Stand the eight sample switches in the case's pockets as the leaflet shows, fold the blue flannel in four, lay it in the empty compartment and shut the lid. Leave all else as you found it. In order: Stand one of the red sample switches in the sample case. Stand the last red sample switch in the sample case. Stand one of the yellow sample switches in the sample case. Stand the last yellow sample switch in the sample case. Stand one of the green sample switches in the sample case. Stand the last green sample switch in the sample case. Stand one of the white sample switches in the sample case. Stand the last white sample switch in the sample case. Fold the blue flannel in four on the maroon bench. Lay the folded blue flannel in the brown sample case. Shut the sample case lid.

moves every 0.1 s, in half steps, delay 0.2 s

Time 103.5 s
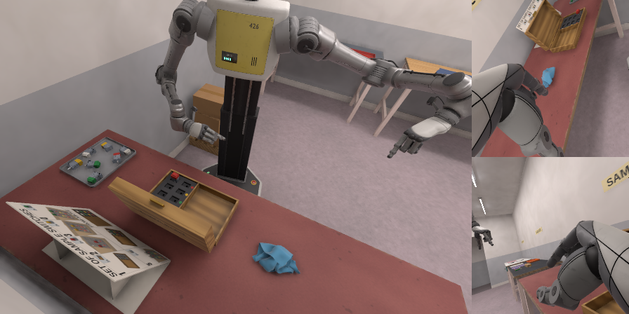C545 R498660437593535490511446417021t514525634i516576636m507547580r489544571e419640543 L667622391503600491594500533073t509510633i517389635m506453580r489457571e666588481

R483540562517502500500e520478554
R486530548513500501500e515482541
R490520536511500500500e511488528
R495510521
R497504510
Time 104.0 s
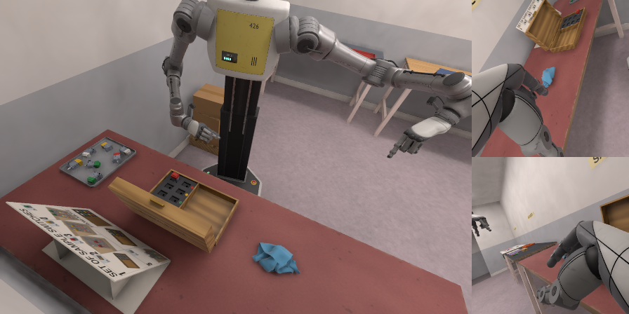C545 R494670452593537493510459409021t514525634i516576636m507547580r489544571e424635557 L667622391503600491594500533073t509510633i517389635m506453580r489457571e666588481

hold
hold
hold
B500498497
B499494490
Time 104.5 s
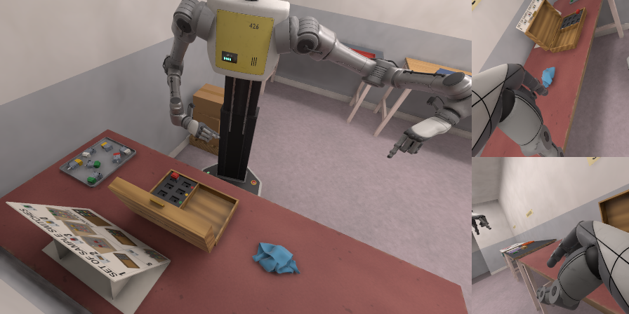C545 R493671453593537494510460409021t514525634i516576636m507547580r489544571e424634558 L667622391503600491594500533073t509510633i517389635m506453580r489457571e666588481

B497488479
B495481467
B494473456
B493468446
B491463438
